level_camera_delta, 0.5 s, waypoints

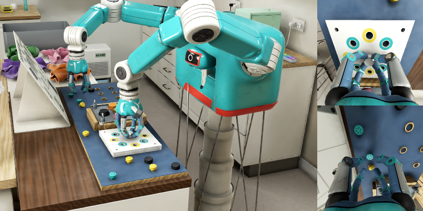R -297 579 1529, 1 100 1, 88 0 -47, 30, tips 0 -22 124, 21 0 123, 0 22 123, -22 0 123. L -79 605 1205, 0 100 0, -37 0 -93, 18, tips 0 14 122, 17 0 123, 0 -17 123, -14 0 122. Base. Camera 656, 1 39 92, 100 -3 0

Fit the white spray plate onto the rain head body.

R500500500500500500501t500500500i500500500m500500500r500500500 L500449502500500500485t500473479i458499463m501541463r537499466 B500500500
